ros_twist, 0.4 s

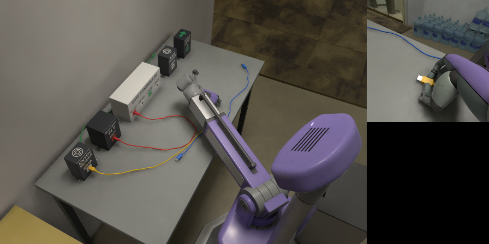R 462 -411 -2, 9 -41 -91, -99 -15 -3, 0, tips 18 34 104, 19 58 103, 7 34 83, -8 31 75, -17 31 67. Base. Camera 38 642 1156, 32 -57 -76, -87 -49 0

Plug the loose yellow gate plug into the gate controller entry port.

twist: {linear: {x: 0.001, y: 0.000, z: 0.010}, angular: {x: 0.00, y: 0.00, z: 0.00}}
gripper: {position: 0.000}
thumb: {thumb_x: 0.000, thumb_y: 0.005, thumb_z: -0.002}
index: {index_x: -0.002, index_y: -0.003, index_z: -0.003}
middle: {middle_x: 0.000, middle_y: -0.004, middle_z: -0.014}
ring: {ring_x: 0.001, ring_y: -0.004, ring_z: -0.013}
little: {little_x: 0.000, little_y: -0.003, little_z: -0.013}
cmd_vel: {linear: {x: 0.000, y: 0.000}, angular: {z: 0.000}}
